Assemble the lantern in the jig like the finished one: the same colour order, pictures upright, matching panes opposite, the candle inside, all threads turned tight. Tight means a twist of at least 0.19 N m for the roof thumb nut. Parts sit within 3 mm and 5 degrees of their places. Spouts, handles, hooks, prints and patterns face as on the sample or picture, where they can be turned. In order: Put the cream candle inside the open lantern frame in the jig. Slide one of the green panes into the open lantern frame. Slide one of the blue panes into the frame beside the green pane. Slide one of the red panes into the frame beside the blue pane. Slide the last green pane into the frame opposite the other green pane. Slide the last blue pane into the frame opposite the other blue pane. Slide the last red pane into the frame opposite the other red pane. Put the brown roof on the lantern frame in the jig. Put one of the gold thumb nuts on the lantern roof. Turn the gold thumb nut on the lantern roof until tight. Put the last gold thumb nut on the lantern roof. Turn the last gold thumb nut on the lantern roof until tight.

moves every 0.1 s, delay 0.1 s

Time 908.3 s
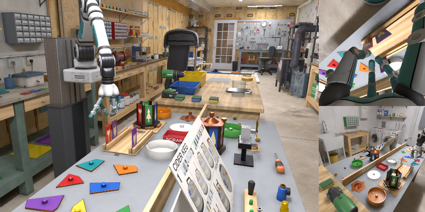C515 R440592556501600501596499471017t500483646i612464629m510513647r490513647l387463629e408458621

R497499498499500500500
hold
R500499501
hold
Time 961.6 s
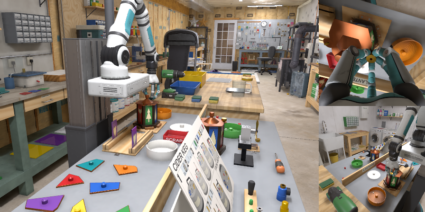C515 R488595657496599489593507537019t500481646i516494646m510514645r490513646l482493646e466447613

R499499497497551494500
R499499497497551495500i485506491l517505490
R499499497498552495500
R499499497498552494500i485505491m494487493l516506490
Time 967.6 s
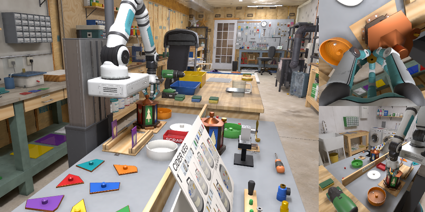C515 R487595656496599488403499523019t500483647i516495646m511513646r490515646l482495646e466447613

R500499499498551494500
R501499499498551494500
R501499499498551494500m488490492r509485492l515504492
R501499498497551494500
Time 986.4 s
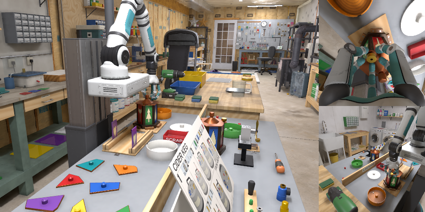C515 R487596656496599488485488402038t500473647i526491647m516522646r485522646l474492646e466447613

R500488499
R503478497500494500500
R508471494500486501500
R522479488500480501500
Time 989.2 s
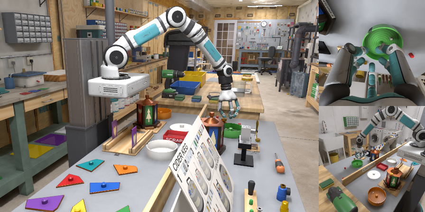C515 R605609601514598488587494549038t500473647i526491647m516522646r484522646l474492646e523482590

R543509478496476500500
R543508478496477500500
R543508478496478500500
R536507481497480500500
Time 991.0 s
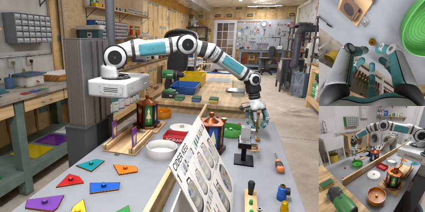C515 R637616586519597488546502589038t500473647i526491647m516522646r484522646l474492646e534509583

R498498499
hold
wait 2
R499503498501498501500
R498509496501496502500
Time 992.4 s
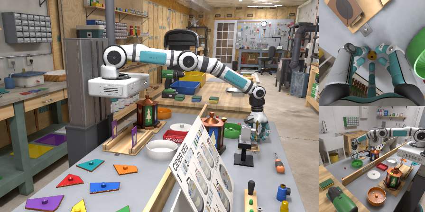C515 R637633582511599497529500596038t500473647i526492647m516522646r484522646l474492646e535530579

Rt500505500i495502500m497496500r502497500l504501500
R498500499t500505500i495502500m497496500r502497500l505501500
Rt500505500i495501500m497496500r502497500
Rt500505500i495501500m497496500r502497500l505501500
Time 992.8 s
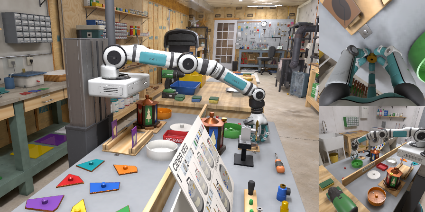C515 R637635582512599497530500596028t500479647i520494647m513517647r487519646l478493647e535532578

R499499500t500505500i495501500m497496500r503496500l505502500
Rt500502500i499500500m499499500r500499500l501501500
Rt500505497i493502496m495494496r504494497l507503496
Rt500509494i487504492m491489492r508489492l513504492
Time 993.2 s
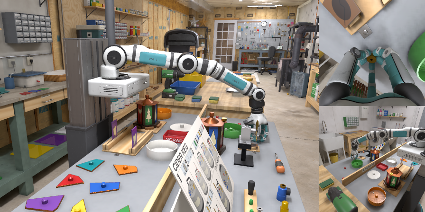C515 R637634582512599497530500596022t500483648i517494647m511515648r487517647l480494648e535532578

Rt500512493i483506489m489485489r511486490l518505489
R498498499
R498492499t500510494i485505491m490487490r510487491l515506491
R498485499500499500500
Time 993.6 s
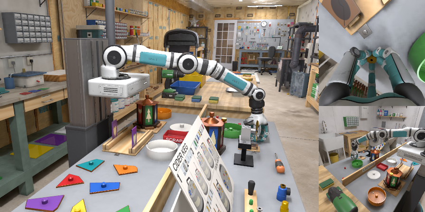C515 R637635582512599497530500596019t500484646i515495646m511514646r488516646l482493646e535532579

R498475500500496500500
R496468501500493501500
R488463506500490501500
R479464512500487501500
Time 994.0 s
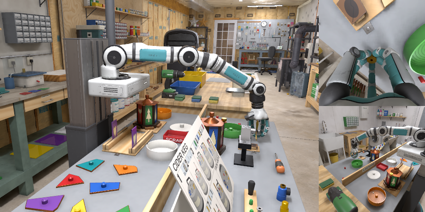C515 R636624582511599497522500598019t500484646i515495646m511514646r489516646l482494646e535515579

R469470518500486501500
R460479523500486501500
R456484527500486501500
R455485527500486502500
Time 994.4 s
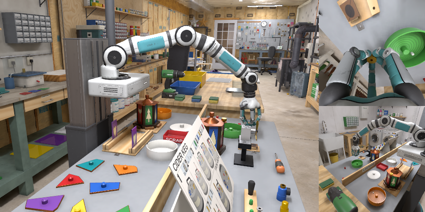C515 R624613590511599499504500600019t500484646i515495646m511514646r489516646l482494646e531496582

R456485526500486502500
R456485526500487501500
R456485527500487501500
R456485527500486501500
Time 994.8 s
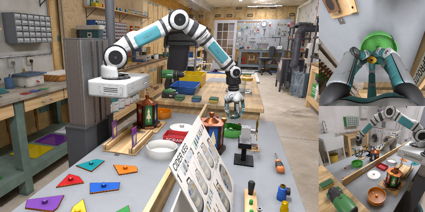C515 R605607601510600501483501599019t500484646i515495646m511514646r489516646l482494646e522478587

R456485526500486501500
R456485526500487501500
R462487523501489501500i485506491m488488491l514506492
R469490518501491501500
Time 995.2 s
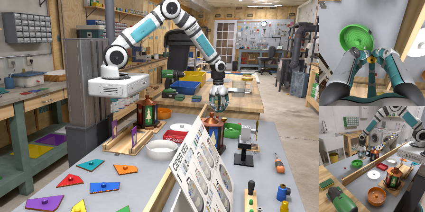C515 R583600615509600503461501592019t500484646i515495646m511514646r489516646l482494646e509464593

R479493512500493501500
R488495506500496500500
R494497502
hold
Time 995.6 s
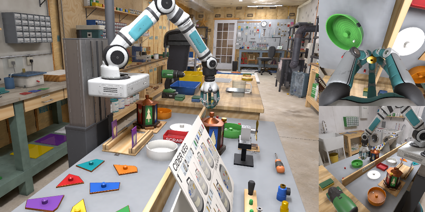C515 R576598620508600504453500588019t500484646i516495646m511514646r488516646l482494646e505460594

R499499499500500501500
hold
hold
hold
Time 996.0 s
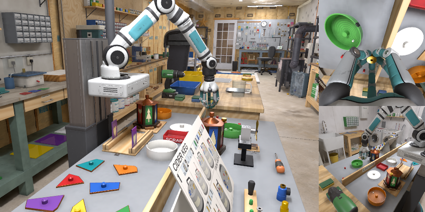C515 R576598620507600504453500588019t500484646i516495646m511514646r488516646l482494646e505461594

B497496500
B490488500
B482477500
B474467500
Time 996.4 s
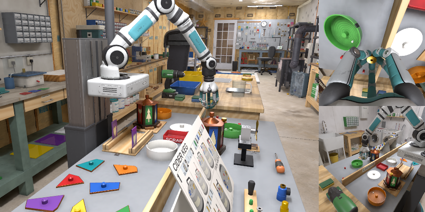C515 R574598618507600504453500588019t500484646i516495646m511514646r488516646l482494646e503461592

R497497498501500499500 B468459499
Rl514507492 B465456499
B465455500
B467458500
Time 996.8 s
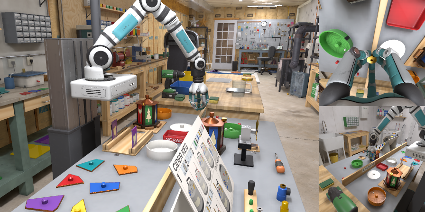C515 R556597605508600504453500588019t500484646i516495646m511514646r488516646l482494646e485460580

B471463500
B477471500
B484480500
B492491499
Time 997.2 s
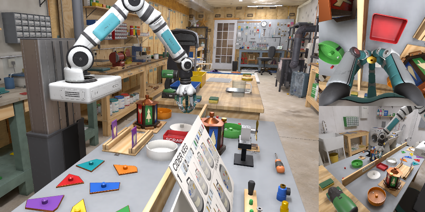C515 R538598594508600504453500588020t500484646i516495646m511514646r488516646l482494646e468461568

hold
hold
hold
hold
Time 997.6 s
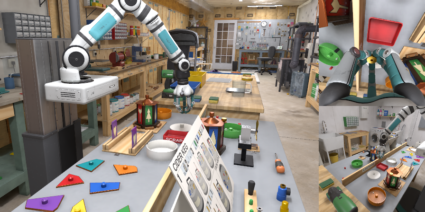C515 R536598592508600504453500588020t500484646i516495646m511514646r488516646l482494646e466461567

hold
hold
hold
hold
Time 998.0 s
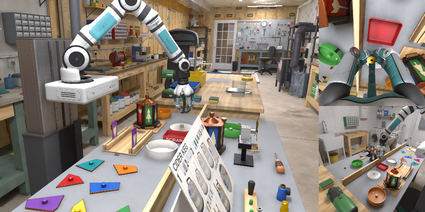C515 R536598592508600504453500588020t500484646i516495646m511514646r488516646l482494646e466460566

R494497502500498500500t500509495i484505490m488487490
R487494506500496500500
R477491513500492500500
R468488519500488500500
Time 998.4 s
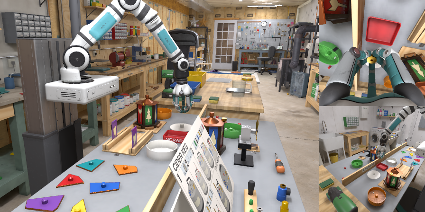C515 R533597594507600505449500586020t500484646i515495646m511514646r488516646l482494646e462458567

R463485523501486500500
R459484525501485500500
R458484525501484500500
R458484525501484500500
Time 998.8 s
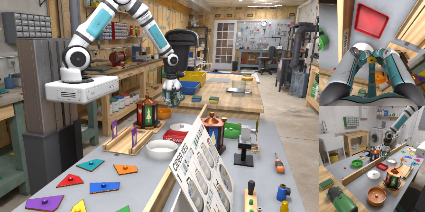C515 R518591603507600506434500575020t500484646i515495646m511514646r488516646l482494646e454452569

R458484526501484500500
R458484526501484500500
R458485525501484500500
R458485525501483500500
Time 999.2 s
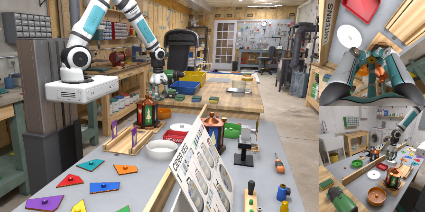C515 R498584616505599509416500554020t500484646i515495646m511514646r488516646l482494646e438445570

R458486525501484500500
R460489524501486500500
R468496519501489500500
R477501514501491500500
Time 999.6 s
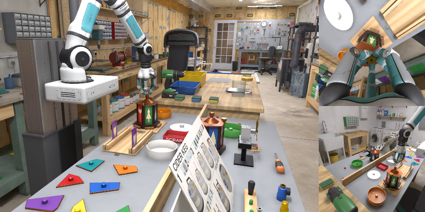C515 R482579626504599511407500536020t500484646i515495646m511514646r488516646l482494646e431442570

R487504507
R495505502
R499503500
hold
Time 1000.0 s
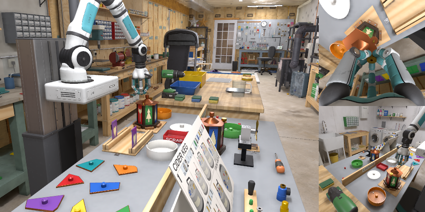C515 R475581630503599512404500528020t500484646i515495646m511514646r488516646l482494646e429442572

hold
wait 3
R500500499
hold
Rt500509496r510486491l513508492
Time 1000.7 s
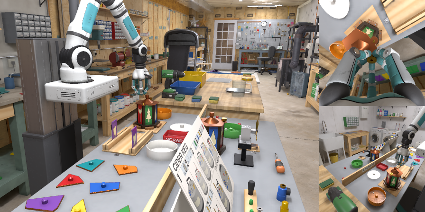C515 R476581630503599512404500528020t500484646i515495646m511514646r488516646l482494646e429442572

hold
hold
hold
hold
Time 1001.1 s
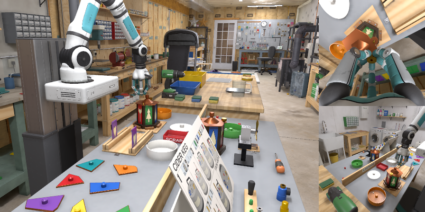C515 R476581630503599512404500528020t500484646i515495646m511514646r488516646l482495646e429442572

hold
R502504495499500500500i485506491m487487490l514506492
R505509492
R506513491498500501500
R505516490
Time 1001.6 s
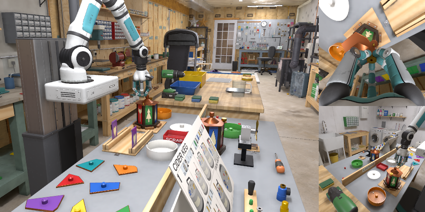C515 R477585628502599510404500528020t500484646i515496646m511514646r488516646l482494646e432444574

R503515493499500501500
R501513497
R500510499
R499508499
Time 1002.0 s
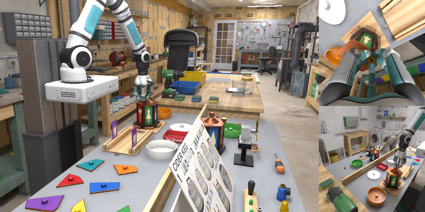C515 R479591626501600509404499528020t500484646i515496646m511514646r488516646l482494646e436446576

R499505499
R499504499
R499503499
hold
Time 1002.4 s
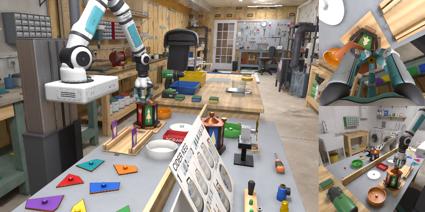C515 R478594626502600509404499528020t500484646i515496646m510514646r488516646l482494646e437447578

hold
hold
R499500499501500499500
R499502498503503498500
R499501499503521500500
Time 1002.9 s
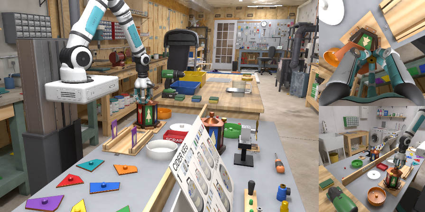C515 R478594626503599510404500529020t500484646i515496646m510514646r488516646l482494646e438447578

R500499499502541504500
R500499499502549506500
R500498500502551506500
R501498500502551505500
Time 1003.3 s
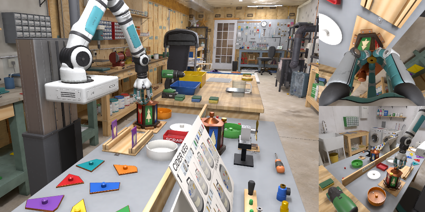C515 R478594626503599511437493578020t500485646i515496646m511515647r488517646l482495646e437447578

R501498500502551505500i485505491r510484489
R501498500503551506500
R502498500503551506500
R502498500502551506500l512505493
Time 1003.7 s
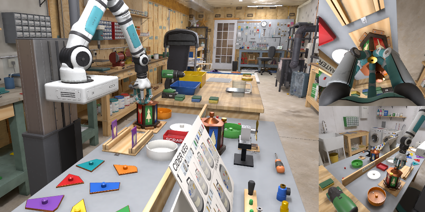C515 R478594626503599511520489597020t500485646i516495646m512514647r490517646l483496645e437447578

R502498500502551505500
R502498500503551505500i484506490m485487488r508484490l511504494
R502498499503551505500
R503498499503551506500
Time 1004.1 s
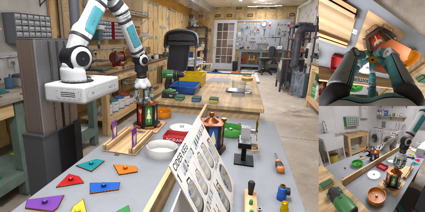C515 R478595626504599511583491555020t500485646i516495647m512514647r490517645l483495645e437447578

R502498499503551506500
R502498499503551505500t501509495i483507489m483488488r507485491l510504495
R502498499502551505500
R502498498502551506500
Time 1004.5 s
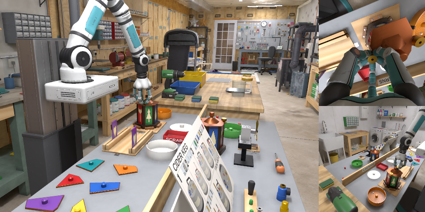C515 R478594627503599511598499482019t500484646i517495647m512514647r490516645l483494645e437447578

R502499498503551506500
R501499497503551505500
R501498497502551505500t501511494r507487493
R500499498502551506500
